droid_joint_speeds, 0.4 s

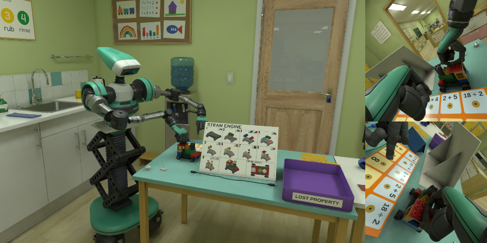R joints 77 4 -87 89 33 -79 75, 488 149 95, 1 1 -100, 98 22 1, 0, tips 17 40 107, 20 51 107, 6 44 74, -10 40 66, -21 39 60. L joints 21 80 -26 100 136 -39 -65, 501 303 141, 20 -36 -91, -63 67 -40, 0, tips 21 -44 80, 17 -47 124, 6 -44 75, -10 -40 66, -22 -38 60. Torso joints 222. Base. Camera 1620 -1143 655, -64 73 -23, 75 66 1

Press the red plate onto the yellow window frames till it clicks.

[0.00, 0.01, 0.00, 0.02, -0.01, -0.01, 0.01, 1.00, 0.003, -0.003, -0.003, 0.000, -0.004, -0.003, 0.000, -0.001, -0.007, 0.000, 0.000, -0.011, 0.001, 0.000, -0.006, -0.01, 0.02, 0.01, 0.02, 0.02, 0.01, -0.01, 1.00, 0.000, 0.000, 0.000, 0.000, 0.000, 0.000, 0.000, 0.000, 0.000, 0.000, 0.000, 0.000, 0.000, 0.000, 0.000, 0.001, 0.000, 0.000, 0.000]
